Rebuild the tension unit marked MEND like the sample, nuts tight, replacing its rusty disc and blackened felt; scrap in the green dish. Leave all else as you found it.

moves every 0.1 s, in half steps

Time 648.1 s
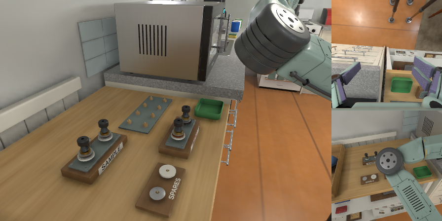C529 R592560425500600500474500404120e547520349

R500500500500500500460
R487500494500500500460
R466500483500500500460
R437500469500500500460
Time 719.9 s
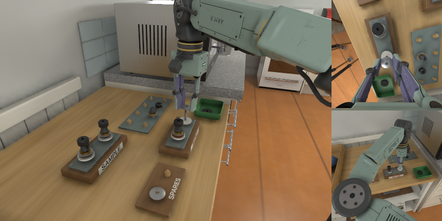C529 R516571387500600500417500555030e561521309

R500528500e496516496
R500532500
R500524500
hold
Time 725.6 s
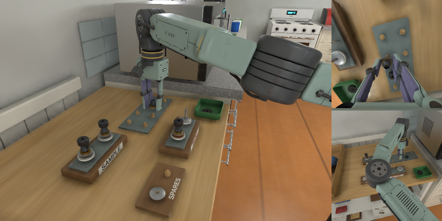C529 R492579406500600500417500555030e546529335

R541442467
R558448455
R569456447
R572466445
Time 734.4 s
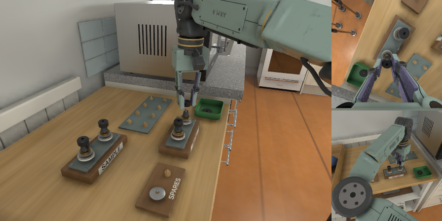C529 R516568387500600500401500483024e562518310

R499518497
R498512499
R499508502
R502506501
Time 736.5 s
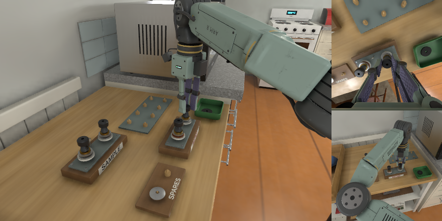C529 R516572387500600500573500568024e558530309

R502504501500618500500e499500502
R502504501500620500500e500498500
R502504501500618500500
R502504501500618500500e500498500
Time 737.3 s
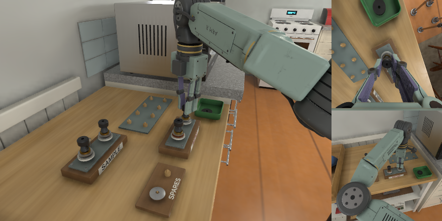C529 R516572387500600500569500427024e557530309

R502504501500616500500e500498500
R502504501500616500500e504494497
R502504501500620500500
R500504500500618500500e498508499
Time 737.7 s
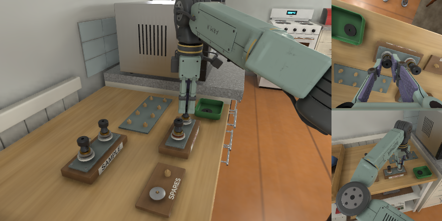C529 R516572387500600500494500400024e557530309

R500504500500620500500e501500498
R500504500500608500500
R500504500500572500500
R500504500500528500500
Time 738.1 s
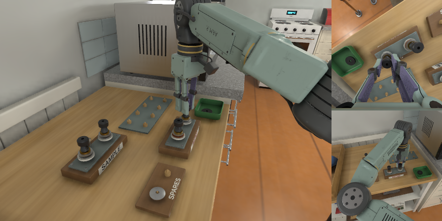C529 R516572387500600500423500436024e557531309

hold
hold
R500500500500500500500
hold
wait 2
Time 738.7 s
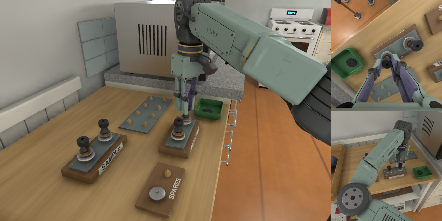C529 R516572387500600500421500439024e557531309

R500502500500452500510
R500502500500408500508
R500502500500384500500
R500500500500382500500
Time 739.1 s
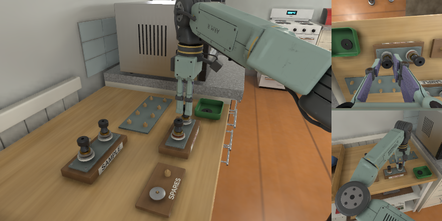C529 R516572387500600500470500405032e558528309

R500500500500382500500
R498498499500382500500e516460504
R500500500500384500500e508480502
R500500500502386501500e503494499
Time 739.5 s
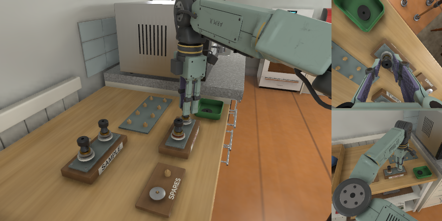C529 R516572387500600500550500414032e561521309

R500500500502386501500e503494499
R498500499500384500500e500500500
R500500500500382500500
R500500500500384500500e498504499
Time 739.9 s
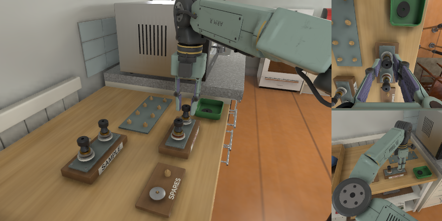C529 R516572387500600500598500478032e561521309

R500498500500384500500
R500500500502384501500e498504499
R498500499500384500500e501502498
R500500500500382500500e496510498
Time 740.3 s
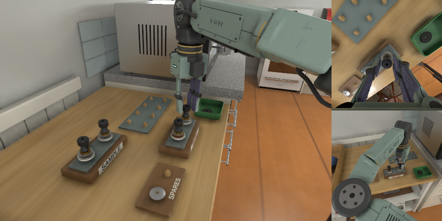C529 R516572387500600500583500556032e561521309

R500500500500382500500e498506499
R502500501500382500500
R501502498500382500500e501500498
R501500498500382500500
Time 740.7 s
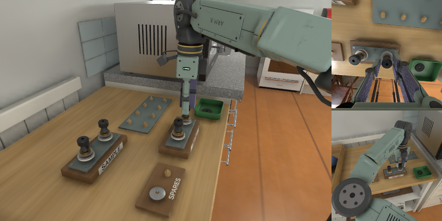C529 R516572387500600500525500597032e561520309

R500500500500384500500e496510498
R500500500500384500500
R500500500500384500500e496510498
R500500500500384500500e500500500
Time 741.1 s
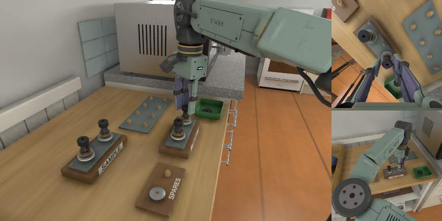C529 R516572387500600500446500584032e561521309

R501500503500384500500e497506501
R500500500500384500500e500500500
R500500500500384500500
R500500500500392500500
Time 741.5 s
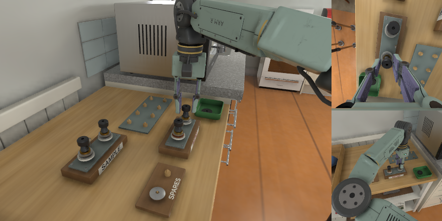C529 R516572387500600500402500518032e561520309

R500500500500428500500
R500500500500470500500
hold
hold
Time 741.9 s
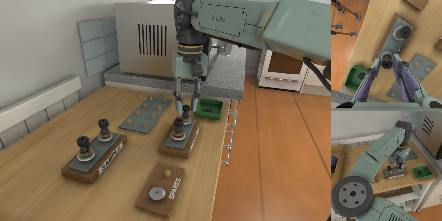C529 R516572387500600500401500486032e563517310

R500498500500508500488
R500498500500522500500
R500498500500558500500
R500500500500592500500e485536495
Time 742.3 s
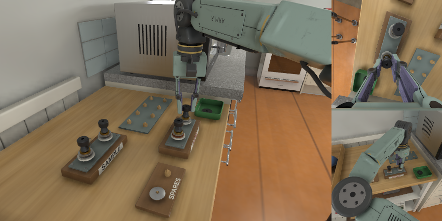C529 R516572387500600500401500513024e562518309

R500500500500612500500
R500500500500616500500
R500500500500614500500
R500500500500616500500
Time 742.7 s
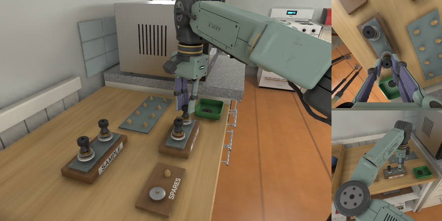C529 R516572387500600500433500574024e559526309

R500500500500616500500
R498500499500618500500e496512500
R498500499500614500500
R500500500500614500500e497506501
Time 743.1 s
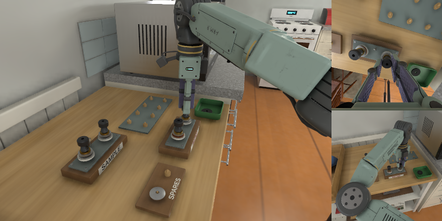C529 R516572387500600500517500598024e558530309

R500500500500616500500e502494501
R500500500500618500500
R499500502500618500500e502496501
R499500502500616500500e502494501
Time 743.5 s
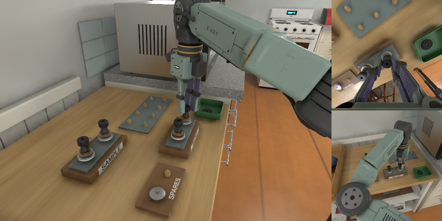C529 R516572387500600500584500554024e557530309

R499500502500614500500
R499500502500614500500e497504501
R499500502500616500500e500498500
R499500502500614500500
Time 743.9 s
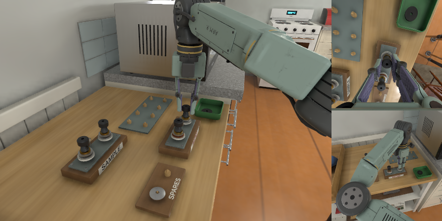C529 R516572387500600500597500477024e557530309

R502500501500616500500e502496501
R502500501500616500500
R502500501500616500500e500502500
R502500501500614500500e502492501
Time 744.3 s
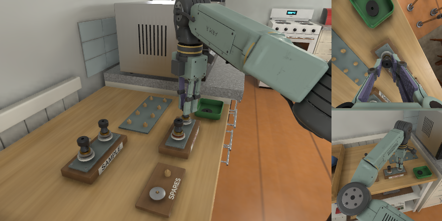C529 R516572387500600500549500413024e557531309

R502500501500614500500
R502500501500614500500e500498500
R502500501500616500500e503494499
R502500501500616500500
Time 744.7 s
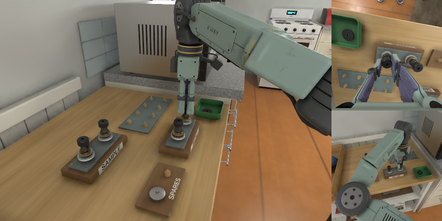C529 R516572387500600500472500404024e558529309

R502500501498618499500
R502500501498610499500
R500500500500568500500
R500500500500526500500
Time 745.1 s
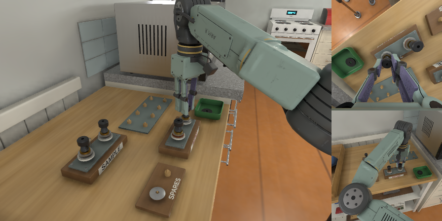C529 R516572387500600500421500438024e556534309

hold
hold
R500500500500456500510
R500500500500410500508
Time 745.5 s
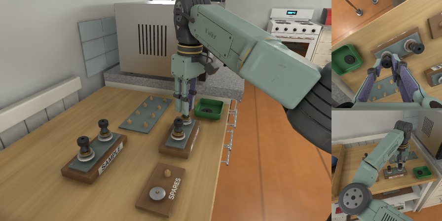C529 R516572387500600500434500424028e556533309

R500500500500384500500
R500500500500384500500
R500500500500382500500
R498500499500384500500e516462499
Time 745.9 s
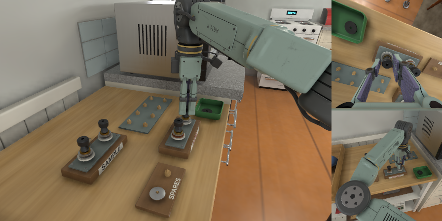C529 R516572387500600499510499401032e558527309

R500500500502384501500
R500498500502382501500
R500498500500384500500e505488498
R498500499500382500500
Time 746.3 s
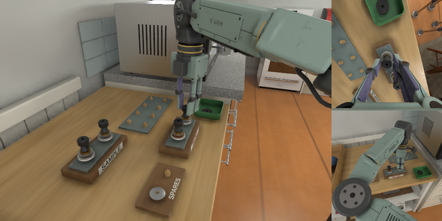C529 R516572387500600500580500440032e561521309

R498502499500384500500e501500498
R501500498500384500500e501504498
R500500500500384500500e501502498
R500500500500384500500e501500498
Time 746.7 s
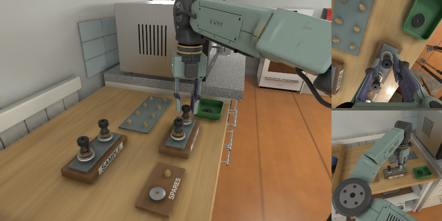C529 R516572387500600500600500507032e561521309

R500500500500384500500e501500498
R500500500500384500500e497510496
R500500500500384500500
R500500500500386500500e499504497
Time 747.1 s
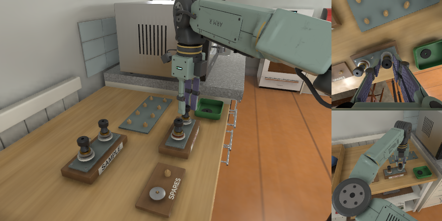C529 R516572387500600500554500584032e561521309

R501500498500384500500e503498499
R500500500500384500500e499506497
R501500498500382500500e500500500
R502500501500386500500e502494501
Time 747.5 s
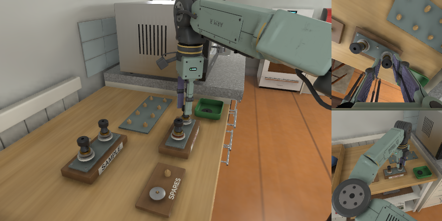C529 R516572387500600500475500597032e561521309

R500500500500384500500e500500500
R500500500500384500500e499500502
R500500500500382500500e496508500
R502500501500382500500
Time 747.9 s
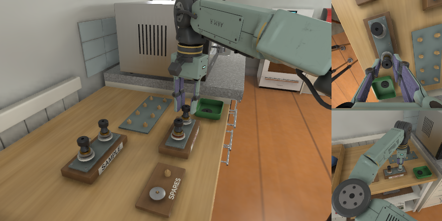C529 R516572387500600500412500548032e561521309

R502500501500384500500
R500500500500390500500e509478504
R500498500500428500500
hold
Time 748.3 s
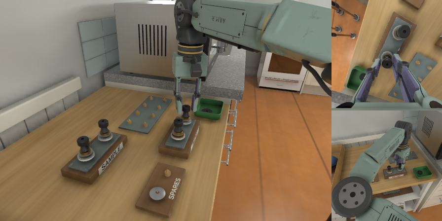C529 R516572387500600500401500488032e562518309

R500500500500496500500
hold
R500500500500502500488
R500500500500508500500
R500500500500520500500
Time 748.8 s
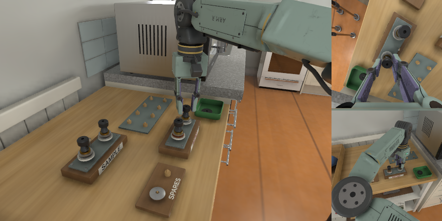C529 R516572387500600500401500489028e562518309

R500500500500556500500e488526496
R500500500500592500500
R500500500500612500500
R500500500500616500500
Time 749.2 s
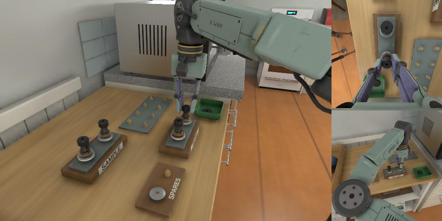C529 R516572387500600500406500534024e560523309

R500500500500616500500
R500500500500614500500
R500500500500616500500
R500500500500614500500e497508501
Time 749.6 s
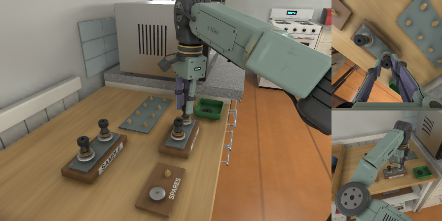C529 R516572387500600500460500591024e558530309

R500500500500616500500
R500500500500614500500e502494501
R500500500500616500500e502494501
R500500500500616500500
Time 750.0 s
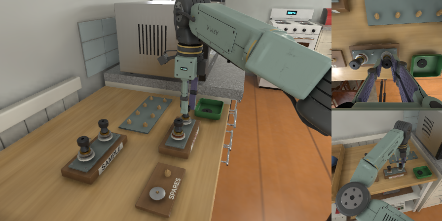C529 R516572387500600500547500588024e558529309

R500500500500616500500e500498500
R500500500500616500500
R500500500500616500500e497506501
R500500500500614500500e503496499
